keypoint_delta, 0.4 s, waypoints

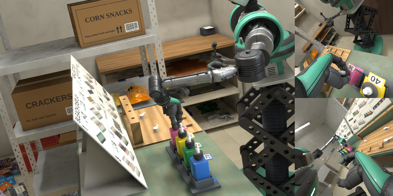R 287 524 1658, 45 1 -89, -89 1 -45, 51, tips 15 14 124, 24 80 126, 6 80 125, -10 40 66, -21 39 60. L 13 582 1246, -1 100 0, -39 0 -92, 23, tips 19 -27 124, 23 -64 125, 6 -65 125, -10 -43 56, -22 -42 51. Base. Camera 707, -6 34 94, 99 17 0

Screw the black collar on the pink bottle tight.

R499500500497500497505500501t500500500i500500500m499499500r500500500l500500500 L499501500505500513496501484t488474490i498515495m500513495r500500500l500500500 B500500500
